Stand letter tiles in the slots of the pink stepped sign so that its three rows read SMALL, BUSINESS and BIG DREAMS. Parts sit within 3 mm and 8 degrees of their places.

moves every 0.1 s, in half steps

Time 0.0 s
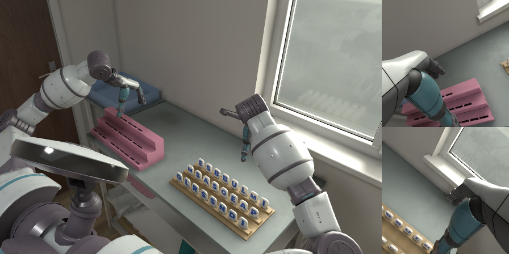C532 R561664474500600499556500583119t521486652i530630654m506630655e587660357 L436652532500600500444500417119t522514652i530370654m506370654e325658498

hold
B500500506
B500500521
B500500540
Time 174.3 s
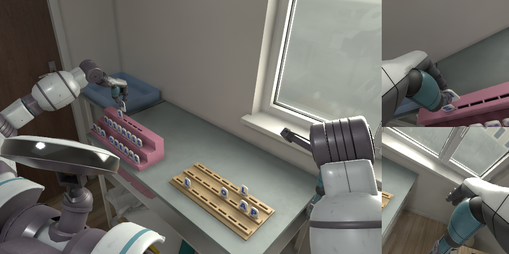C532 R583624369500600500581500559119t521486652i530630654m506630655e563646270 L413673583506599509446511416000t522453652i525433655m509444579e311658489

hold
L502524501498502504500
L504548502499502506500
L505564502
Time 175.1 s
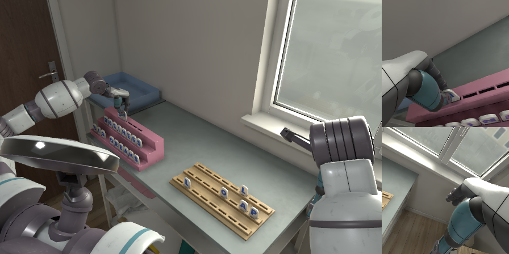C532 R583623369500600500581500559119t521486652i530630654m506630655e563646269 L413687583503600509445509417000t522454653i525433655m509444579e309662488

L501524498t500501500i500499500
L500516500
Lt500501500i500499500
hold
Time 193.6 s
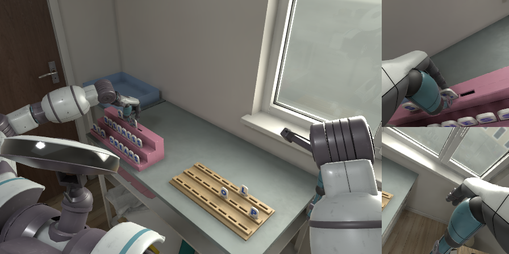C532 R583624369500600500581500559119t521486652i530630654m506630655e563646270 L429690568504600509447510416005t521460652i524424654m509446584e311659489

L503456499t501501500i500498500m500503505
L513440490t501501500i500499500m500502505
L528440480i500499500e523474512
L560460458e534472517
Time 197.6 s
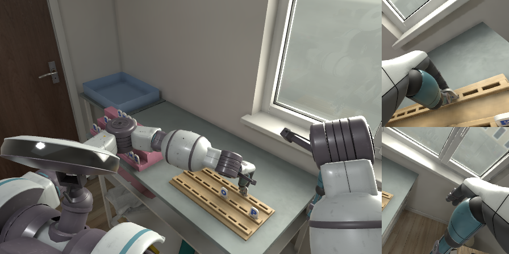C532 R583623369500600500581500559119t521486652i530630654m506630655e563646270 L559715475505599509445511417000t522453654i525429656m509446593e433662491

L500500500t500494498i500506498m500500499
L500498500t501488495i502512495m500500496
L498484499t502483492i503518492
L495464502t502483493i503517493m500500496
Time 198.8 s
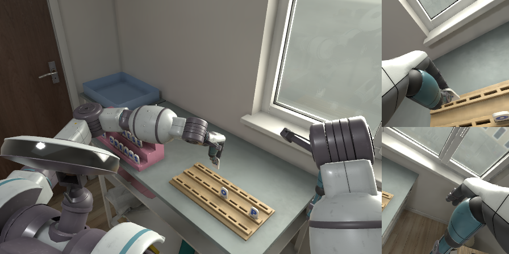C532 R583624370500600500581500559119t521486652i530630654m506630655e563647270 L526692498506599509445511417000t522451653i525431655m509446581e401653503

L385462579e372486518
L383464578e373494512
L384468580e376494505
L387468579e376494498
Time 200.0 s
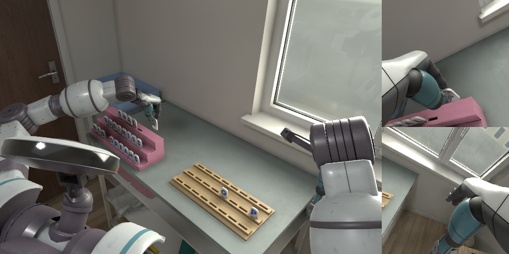C532 R583624369500600500581500559119t521486652i530630654m506630655e563647270 L455675547505599509446511417000t522451653i525431655m509445579e330652498

Re500498500 L393486575e427506468
L406488566e440508472
L431490548e460504481
Re500500500 L454496530e475504487
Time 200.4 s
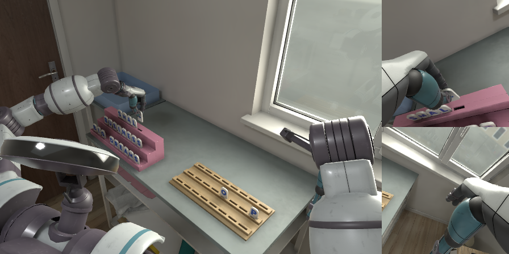C532 R582624369500600500581500559119t521486652i530630654m506630655e563647270 L438673559505599509446510417000t522451653i525431655m509445579e318653493

L480498515e486498492
Re496492494 Lt503483494m500499499e495496498
L498504499
hold
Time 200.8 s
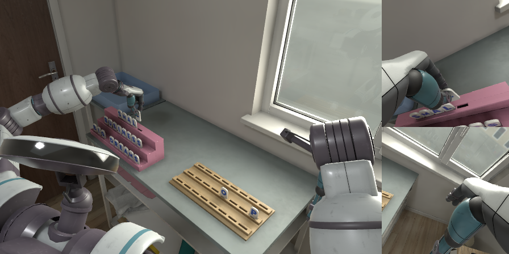C532 R583624369500600500581500559119t521486652i530630654m506630655e563646269 L436673560505599509446510417000t522451653i525431655m509444579e316653492

hold
hold
L503524499
L503548499502498501500
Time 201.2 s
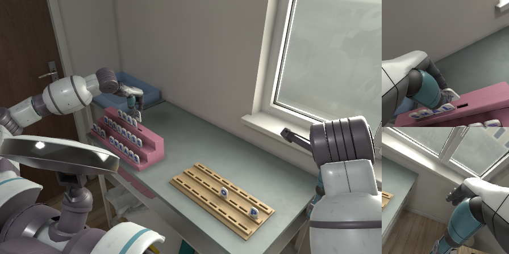C532 R583624369500600500581500559119t521486652i530630654m506630655e563646269 L436675560505599509446510417000t522451653i525431655m509444579e316654492

L502564501
L500558500
L500546500
L500532500t502487496i501513496e495508498
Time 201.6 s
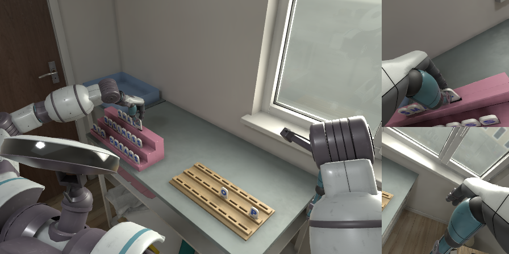C532 R583624370500600500581500559119t521486652i530630654m506630655e563646269 L436686560505599510447511416000t522451653i525431655m509444579e315659491

L501526498t501496499i501504499e496506498
L501524498t500501500i501500500e498506499
L500516500e500506500
Li500499500e498502499
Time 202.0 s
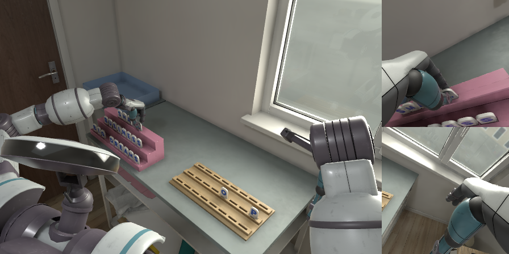C532 R583624369500600500581500559119t521486652i530630654m506630655e563647270 L437690560505599510447511416000t522453653i526430655m509444579e314660491

Lt500501500
L500500500t500503499i499497499
Lt500507500i498494499m500501504
L500498500m500502508
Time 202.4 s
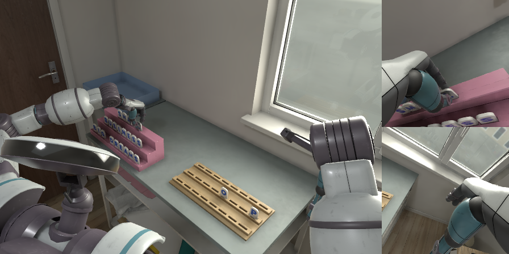C532 R583624369500600500581500559119t521486652i530630654m506630655e563647270 L436690560505599510447511416002t521458653i524425654m509445581e314660491

L500480500i499497500m500501509
L497456501t500503500i500499501
L485434500t500505500i499496501m500498504
L465424500t500508500i499493500m500500503e485472489
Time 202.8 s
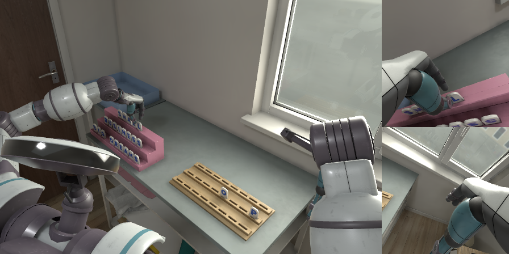C532 R583624370500600500581500559119t521486652i530630654m506630655e563647270 L434681560505599510447511416009t521463653i523421655m509445589e314658491

L429426504497502501500t500510500i499490500m500500503e463474475
L396438507495502502500t500511500i499489500e444480463
L374450508495502502500t500512500i499489500m499500502e435490454
L370452509495502502500t500512500i499489500e436492452
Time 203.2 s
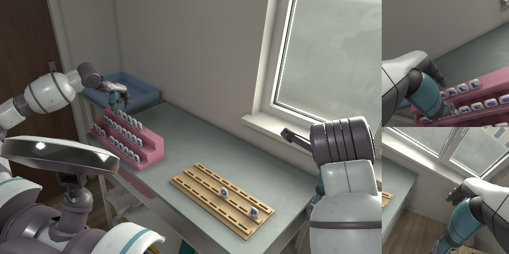C532 R583623369500600500581500559119t521486652i530630654m506630655e563647270 L413668562504600507445508417029t521476653i522408655m508445592e304654484

L370454507494502504500e438494451
L370460507494502504500e448498455
L368462508494502504500e452498455
L368466508494502504500e454500456
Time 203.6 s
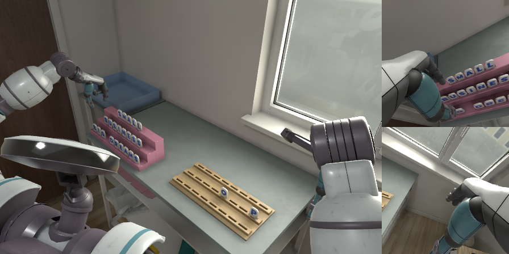C532 R583624369500600500581500559119t521486652i530630654m506630655e563646269 L386660563502600503444504417038t521482653i522402655m508445592e292653474

L377472507494502504500e462500462
L395478506495502502500e469502467
L423484506e479502478
L450490504e487502485
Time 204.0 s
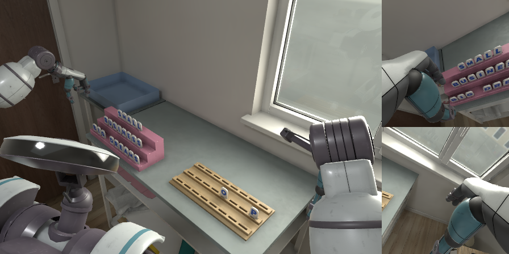C532 R582623369500600500581500559119t521486652i530630654m506630655e563646270 L366656564501600501443501418038t521482653i522402655m508445592e285654467

L477498503e497498497
L493500501499500502500
hold
hold
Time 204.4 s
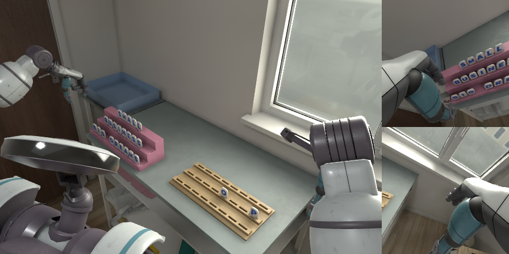C532 R583624369500600500581500559119t521486652i530630654m506630655e563646270 L365656564500600500443500418038t521482653i522402655m508445592e284654466

hold
hold
hold
hold
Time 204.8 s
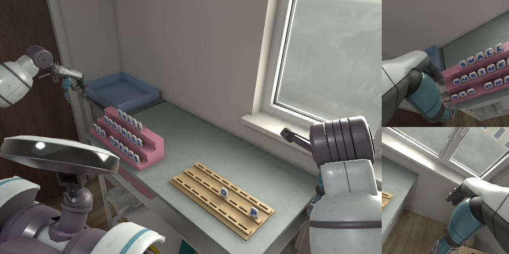C532 R583624369500600500581500559119t521486652i530630654m506630655e563646270 L365656564500600500443500418038t521482653i522402655m508445592e284654466

hold
hold
hold
hold
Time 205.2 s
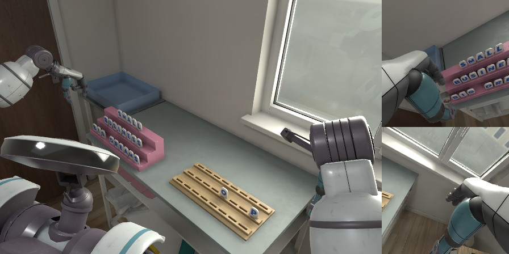C532 R583624369500600500581500559119t521486652i530630654m506630655e563646270 L365656564500600500443500418038t521482653i522402655m508445592e284654466

done
